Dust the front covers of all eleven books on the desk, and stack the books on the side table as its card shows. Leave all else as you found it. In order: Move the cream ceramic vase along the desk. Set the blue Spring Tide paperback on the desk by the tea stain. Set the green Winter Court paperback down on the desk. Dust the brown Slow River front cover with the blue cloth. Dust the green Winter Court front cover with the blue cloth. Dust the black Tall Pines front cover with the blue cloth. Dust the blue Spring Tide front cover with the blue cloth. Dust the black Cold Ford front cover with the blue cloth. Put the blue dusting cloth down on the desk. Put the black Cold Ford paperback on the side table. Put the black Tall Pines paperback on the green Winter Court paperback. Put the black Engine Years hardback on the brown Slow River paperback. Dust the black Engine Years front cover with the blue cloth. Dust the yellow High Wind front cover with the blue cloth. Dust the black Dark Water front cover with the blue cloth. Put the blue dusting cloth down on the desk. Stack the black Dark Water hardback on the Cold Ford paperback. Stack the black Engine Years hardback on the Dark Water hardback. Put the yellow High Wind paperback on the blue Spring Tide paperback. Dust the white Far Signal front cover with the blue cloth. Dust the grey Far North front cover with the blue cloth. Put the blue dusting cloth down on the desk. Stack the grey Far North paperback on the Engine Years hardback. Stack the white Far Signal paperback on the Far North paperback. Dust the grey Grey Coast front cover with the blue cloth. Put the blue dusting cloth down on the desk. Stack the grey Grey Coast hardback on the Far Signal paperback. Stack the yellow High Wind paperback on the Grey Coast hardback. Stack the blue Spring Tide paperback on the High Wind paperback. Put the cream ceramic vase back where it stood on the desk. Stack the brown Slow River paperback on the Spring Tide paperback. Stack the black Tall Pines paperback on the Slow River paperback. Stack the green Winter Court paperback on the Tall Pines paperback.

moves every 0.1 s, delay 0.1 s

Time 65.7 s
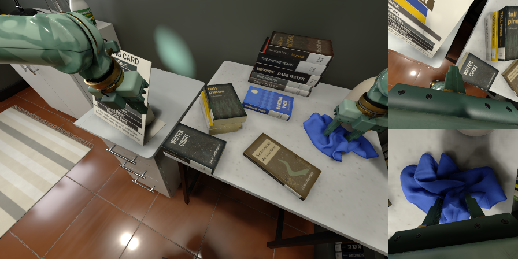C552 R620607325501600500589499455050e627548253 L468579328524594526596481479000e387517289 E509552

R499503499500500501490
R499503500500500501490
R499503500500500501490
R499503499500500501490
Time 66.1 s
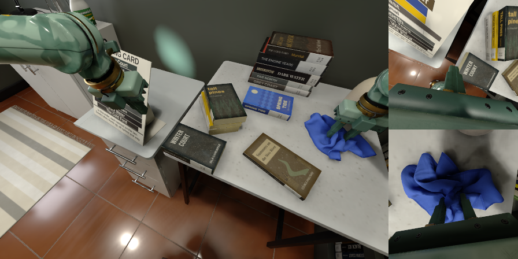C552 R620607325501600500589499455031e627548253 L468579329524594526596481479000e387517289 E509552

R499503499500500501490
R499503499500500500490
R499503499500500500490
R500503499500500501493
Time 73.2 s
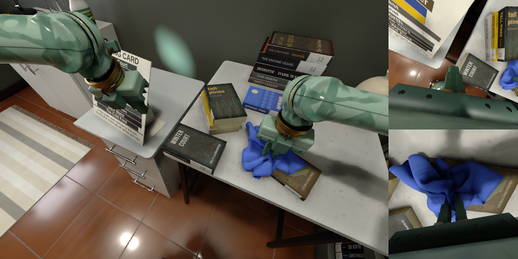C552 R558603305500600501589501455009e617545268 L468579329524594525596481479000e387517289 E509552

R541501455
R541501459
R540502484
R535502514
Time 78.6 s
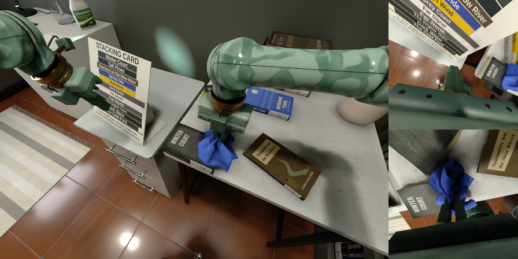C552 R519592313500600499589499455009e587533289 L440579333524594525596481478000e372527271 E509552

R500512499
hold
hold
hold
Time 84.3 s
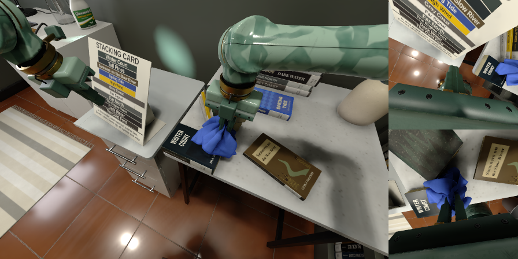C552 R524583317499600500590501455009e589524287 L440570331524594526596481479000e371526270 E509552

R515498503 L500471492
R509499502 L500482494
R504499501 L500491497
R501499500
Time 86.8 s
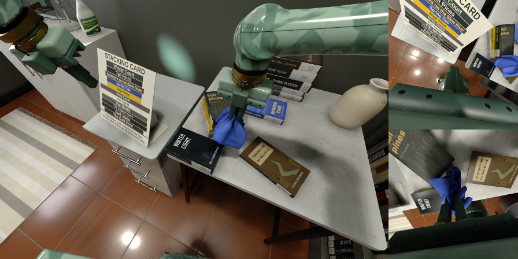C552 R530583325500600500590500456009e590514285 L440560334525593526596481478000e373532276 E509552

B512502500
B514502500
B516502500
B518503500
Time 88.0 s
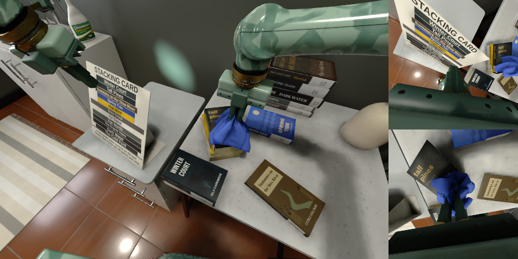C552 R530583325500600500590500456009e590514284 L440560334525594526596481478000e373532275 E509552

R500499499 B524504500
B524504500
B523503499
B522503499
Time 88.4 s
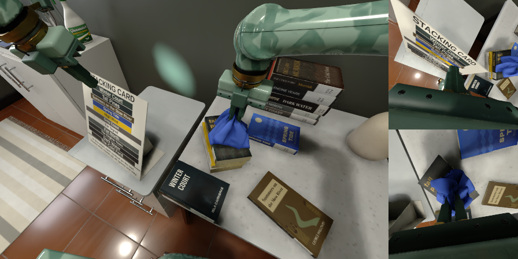C552 R531583324500600500590500456009e590514284 L441560334525593526596481478000e373532275 E509552

B521503500
B520503500
B518502500
B516502500
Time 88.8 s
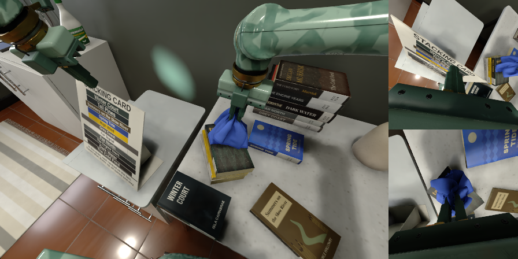C552 R531583324500600500590500456009e590514285 L441560334525594525596481478000e373532275 E509552

B514502500
B512502500
B510501500
B507501500
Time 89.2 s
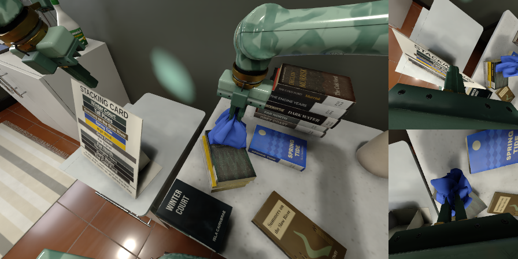C552 R531583324500600500590500456009e590514285 L441560334525594525596481478000e373532275 E509552

B505501500
hold
hold
hold
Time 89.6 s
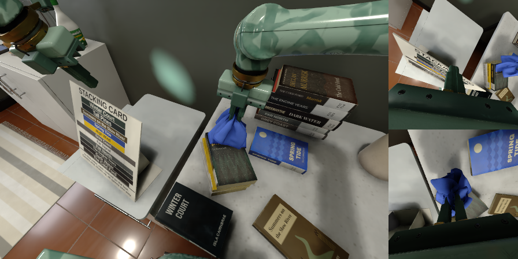C552 R531583324500600500590500456009e590514285 L441560334525594525596481478000e373532276 E509552

hold
hold
R499502501
R499506501 L500499501
R499516501
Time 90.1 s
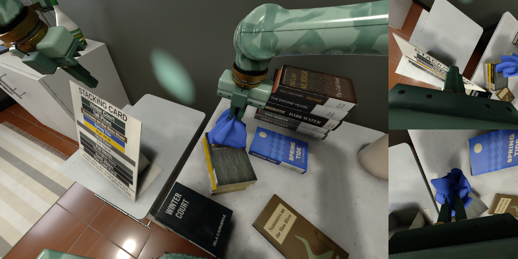C552 R530583325500600500590500456009e590514286 L441560334525593526596481478000e373532276 E509552

R500524500
R500526499
R500524499
R500518499
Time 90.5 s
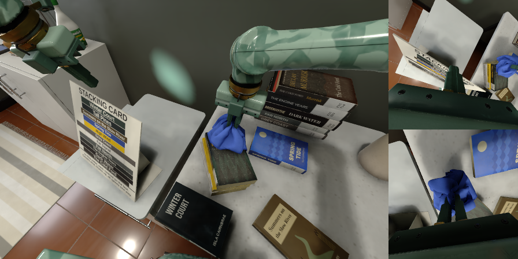C552 R530592325500600500590500455009e589520287 L440560334525594525596481478000e373532276 E509552

R500513499
R500507499
hold
hold
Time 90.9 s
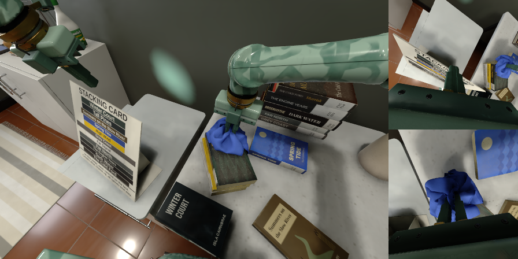C552 R530598325500600500590500455009e589523288 L441560334525593526596481478000e373532276 E509552

hold
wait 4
R502501488
R504501467
R506501452
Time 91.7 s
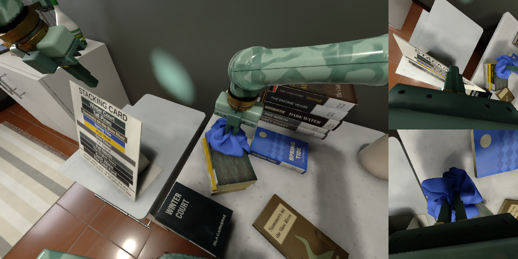C552 R531598319500600501590500455009e592522287 L440560334525594525596481478000e374532276 E509552

R508500446
R509500445
R509501445498500500500 L500500500
R498501455
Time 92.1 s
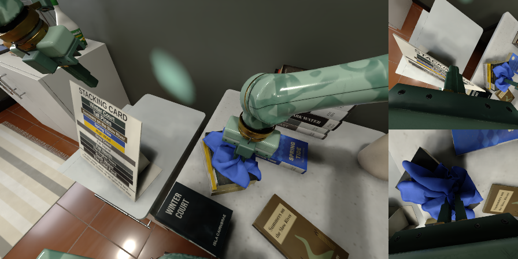C552 R533598300500600501590500456009e598519283 L440560334525593525596481478000e373532276 E509552

R478501474
R469501501
R477501529
R488501547
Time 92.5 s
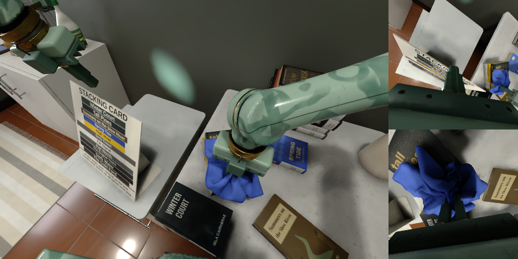C552 R525599294501600500590499456009e593516285 L441560334525593526596481478000e374532276 E509552

R492501554501500501500
R492501555
R492501555
R500501544
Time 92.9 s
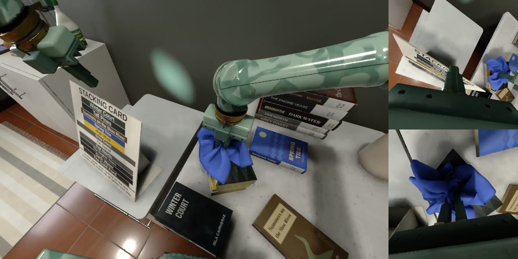C552 R522599315500600499590499456009e586520289 L441560334525594526596481478000e374532276 E509552

R515501525
R528501510
R533501505
R528501492
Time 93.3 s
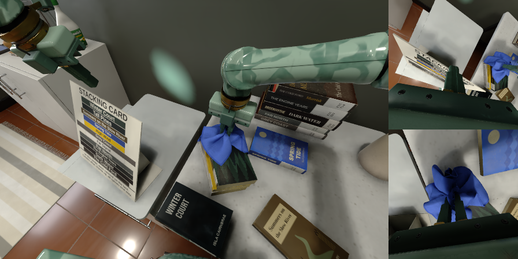C552 R528599325500600500590500456009e586523290 L441560334525593526596481478000e373532276 E509552

R519502470
R512501452
R510501445
R510501444
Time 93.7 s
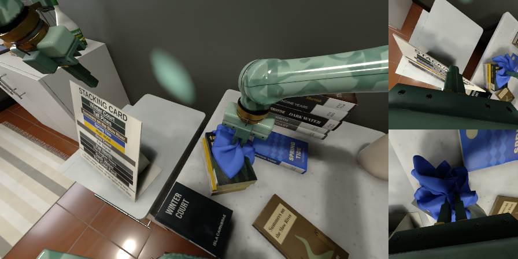C552 R535599312500600501590501456009e596521285 L441560334525593526596481478000e373532276 E509552

R510501444
R500502455
R482501473
R467502487
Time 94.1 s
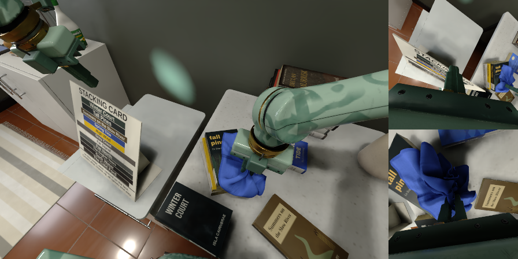C552 R535599293500600501590500456009e602517280 L440560334525593526596481478000e373532276 E509552

R462502493
R468501506
R479501529
R488501547
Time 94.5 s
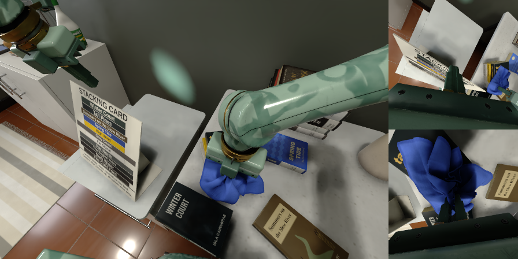C552 R521599296501600500590499456009e587516288 L441560334525593526596481478000e374532277 E509552

R491501554
R492501555
R492501555
R503502545
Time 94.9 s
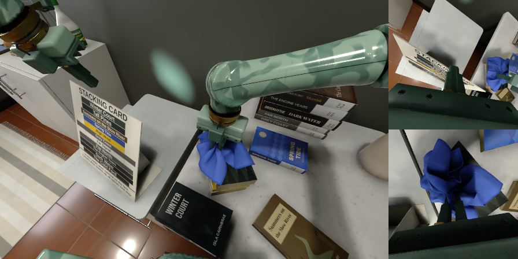C552 R518599315500600499590499456009e583520290 L441560334525593526596481478000e374532276 E509552

R521501526
R535501512
R541501507
R532502505
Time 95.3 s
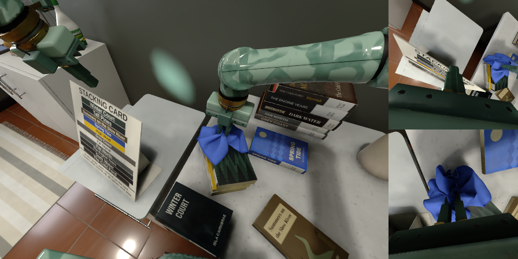C552 R527599325500600500590500456009e585523290 L440560334525593526596481478000e373532276 E509552

R517502502
hold
hold
R502501500
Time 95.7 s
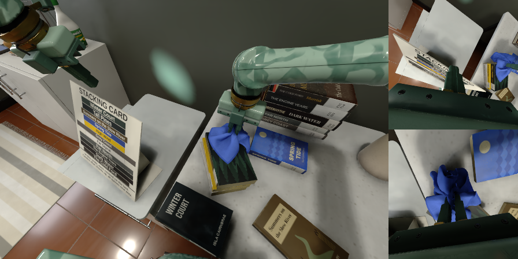C552 R533599326500600500590500456009e591523288 L441560334525593526596481478000e374532276 E509552

hold
hold
hold
hold
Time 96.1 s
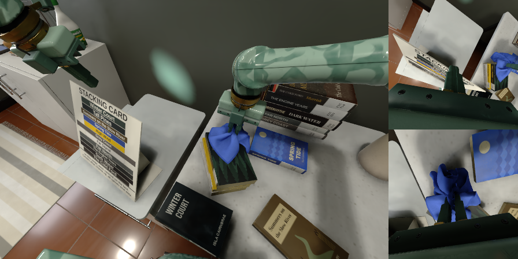C552 R533599326500600500590500456009e591523288 L441560334525593526596481478000e374532276 E509552

hold
hold
R501492500
R503482500
R508470502
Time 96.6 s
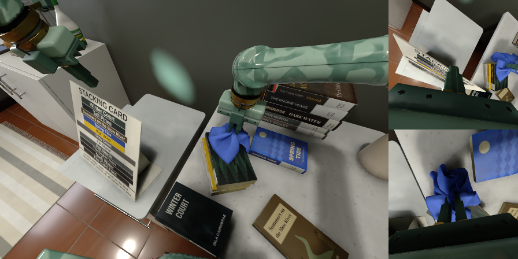C552 R533598326500600500590500456009e591522288 L441560334525594526596481478000e373532276 E509552

R515466504
R528480508
R541500512
R548514515
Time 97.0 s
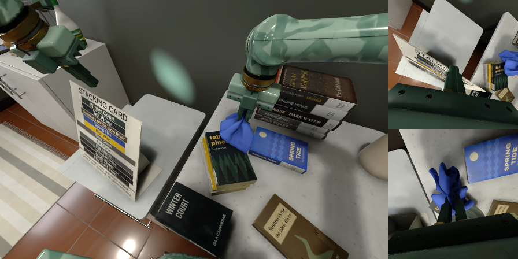C552 R539587328500600500590500456009e596517284 L441560334525593526596481478000e374532276 E509552

R549520515
R541523512
R530526508
R515531505
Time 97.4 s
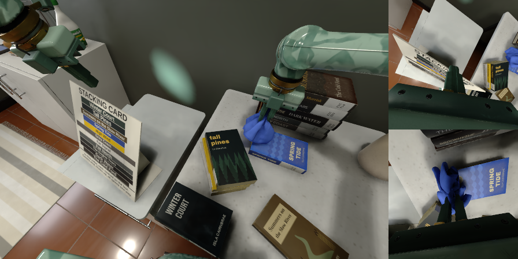C552 R558594333499600499590500456009e605524280 L440560334525593526596481478000e373532276 E509552

R505534502
R500529500
R500521499501500500500
R500510499
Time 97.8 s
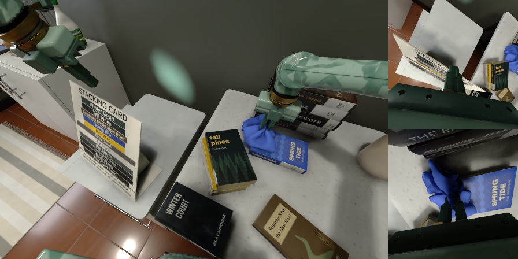C552 R563609334500600500590500456009e606533280 L440560334525594526596481478000e373532276 E509552

R500503499
hold
hold
R510501494
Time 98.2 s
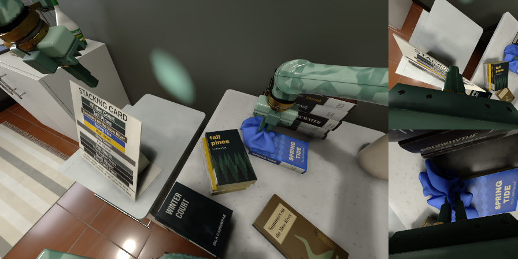C552 R563610334500600500590500456009e606534280 L441560334525593526596481478000e374532276 E509552

R528501485
R543501477
R549501475
R549501475
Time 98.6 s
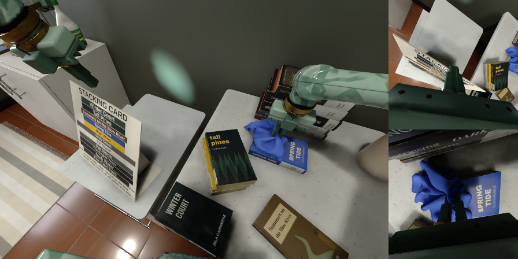C552 R575610328500600501590501456009e614533274 L441560334525593526596481478000e373532276 E509552

R549501476
R534502470
R507502460499500500500
R480501468
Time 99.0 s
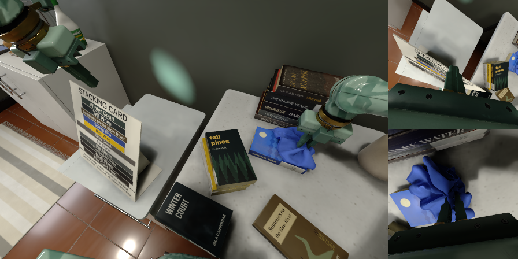C552 R591610317500600501590501455009e626534259 L440560334525593526596481478000e373532276 E509552

R462501493
R453501515
R450501523
R451500522
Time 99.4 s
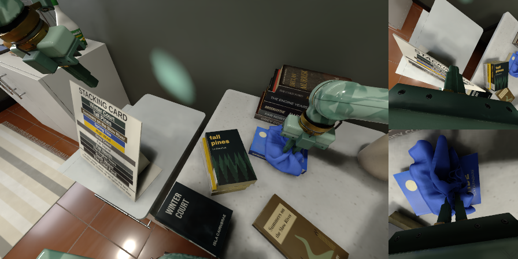C552 R575611316501600500590499456009e623533263 L441560334525594525596481478000e373532276 E509552

R451501522
R465501524
R489501528
R509501531
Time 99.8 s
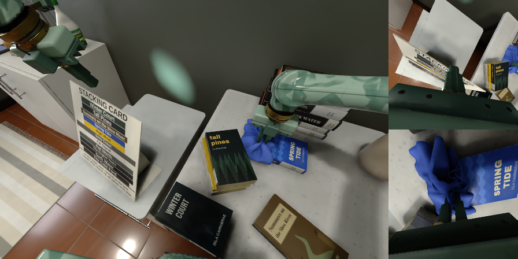C552 R559611326500600499590499456009e609534278 L441560334525594526596481478000e374532276 E509552

R517501532501500500500
R525501520
R537501498
R548501482
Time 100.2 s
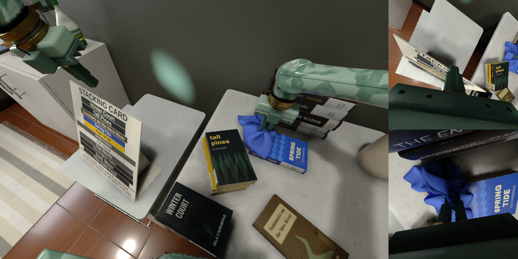C552 R566611336500600500590500456009e606536280 L441560334525593526596481478000e374532276 E509552

R552501475
R551502475
R551502476
R537502472
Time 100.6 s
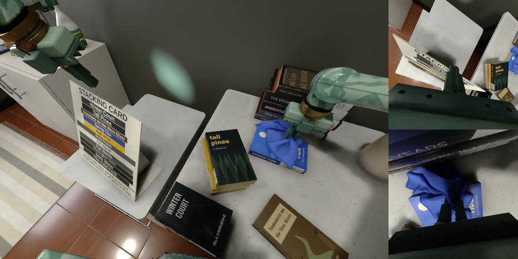C552 R586611326500600501590500456009e620536268 L441560334525593526596481478000e374532276 E509552

R511502464499500500500
R490502460
R483502458
R476501472
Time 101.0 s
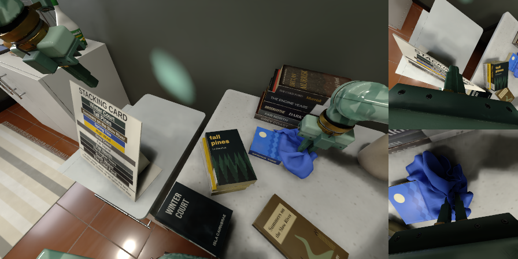C552 R589611313501600501590500456009e628536256 L441560334525593526596481478000e374532276 E509552

R464502495
R455502514
R451502522
R451502522
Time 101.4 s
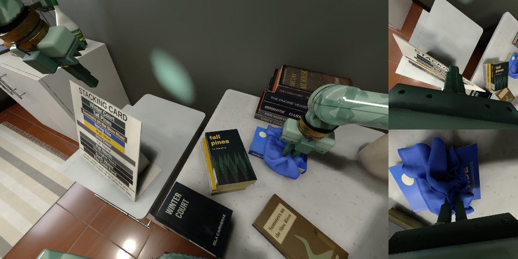C552 R574611313501600500590499456009e624535262 L441560334525594526596481478000e374532276 E509552

R451501522
R466501526
R491501533
R512501538
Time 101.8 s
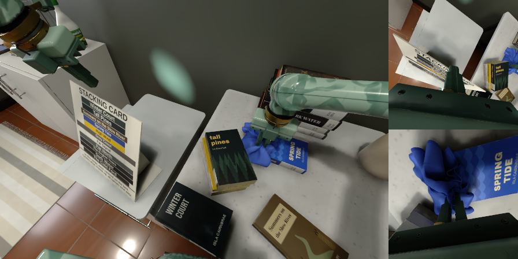C552 R557611323501600499590499456009e610536277 L441560334525593526596481478000e374532276 E509552

R520501539
R517501531
R509501516
hold
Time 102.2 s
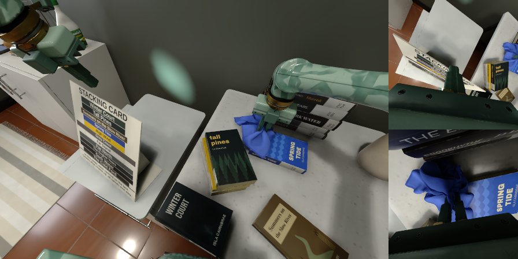C552 R563611337500600499590500456009e605538281 L441560334525593526596481478000e374532276 E509552

hold
hold
R503493499
R504483499
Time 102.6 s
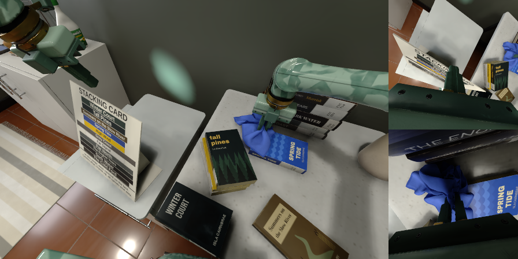C552 R563611337500600500590500456009e605538281 L441560334525593526596481478000e373532276 E509552

R506469498501500499500
R509458497502500499500
R517454495504500498500
R527455493505500497500
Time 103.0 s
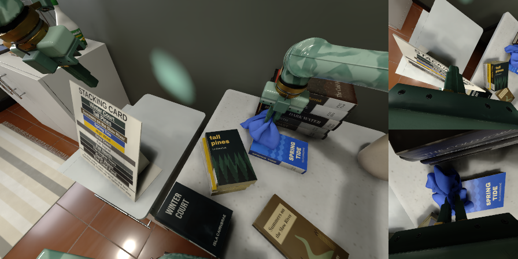C552 R566597337501600502590500456009e608532279 L441560334525593526596481478000e374532276 E509552

R534457491507501496500
R538459490509501496500
R540459489510500495500 L500499500
R542459490510500495500
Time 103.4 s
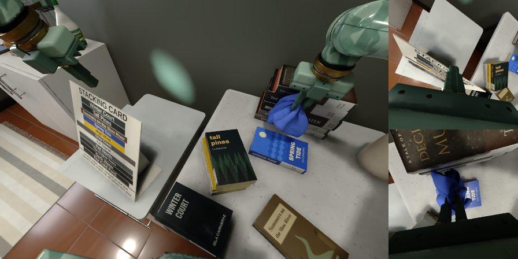C552 R580580333506599514590501455009e618523268 L440560334525593525596481478000e373532276 E509552

R543461492510500495500
R544464497510500495500 L500500500
R547470507510500494500
R549478518511500494500
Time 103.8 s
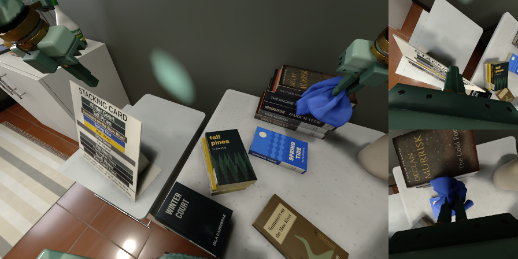C552 R598564331513595529590501456009e627519254 L441560334525593526596481478000e373532276 E509552

R549488527511500494500
R545495531510500495500
R536503527508500496500
R525511520506500497500
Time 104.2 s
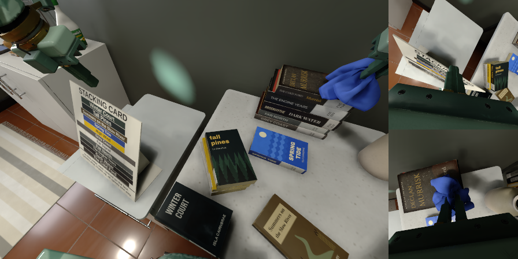C552 R618560341520589541590500456009e629522251 L441560334525593526596481478000e374532276 E509552

R513521511504500498500 L500499500
R505529504
R501528500e502509499
R499520499e501503499
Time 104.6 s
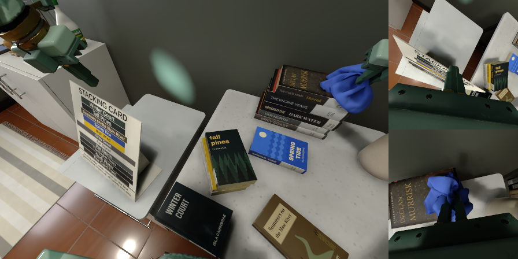C552 R623569345522587544590500456009e630527251 L441560335525594526596481478000e374532277 E509552

R499510499e501502498
hold
hold
hold
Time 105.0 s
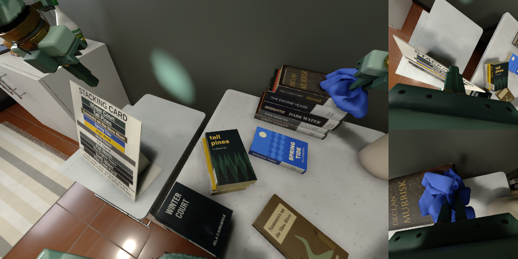C552 R623573345522587544590500456009e630528251 L441560335525593526596481478000e374532277 E509552

R489500504
R469503513
R452505520
R446504524
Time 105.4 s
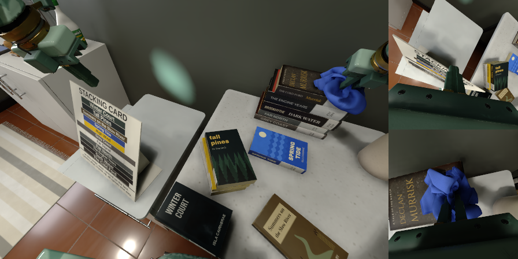C552 R615574349522587544590500456009e628528255 L441560335525594526596481478000e374532277 E509552

R447503524
R448502524
R449502524
R448502525
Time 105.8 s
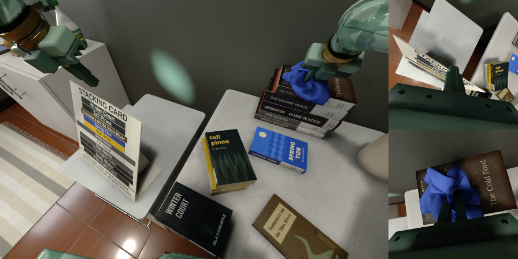C552 R593575360522587544590499456009e617527270 L441560335524594526596481478000e374532277 E509552

R462501530501500500500
R491501541
R520501536
R541502509 L501500500
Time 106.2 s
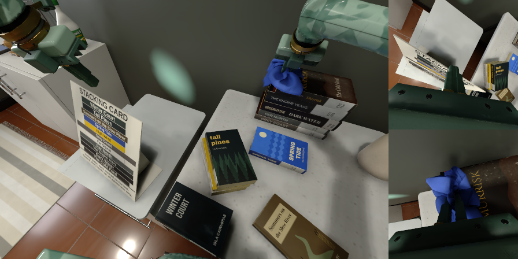C552 R583575374522587544590499455009e602527283 L441560335525593526596481478000e374532277 E509552

R552502485
R556501474
R555502474
R554502474
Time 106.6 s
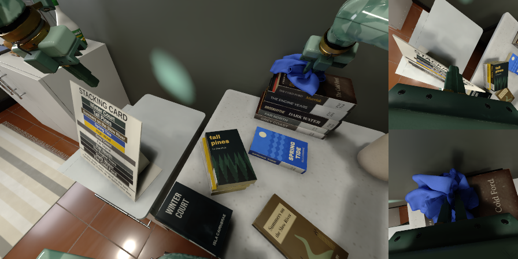C552 R603575368522586545590500456009e611530276 L441560335525593526596481478000e374532277 E509552

R554502474
R554503473
R541503470
R514503464
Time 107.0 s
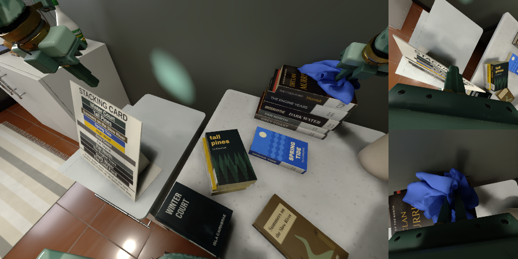C552 R623575358522586545590500456009e623532263 L441560335525593526596481478000e374532277 E509552

R491503458
R482503455
R475503467498500501500
R463503493
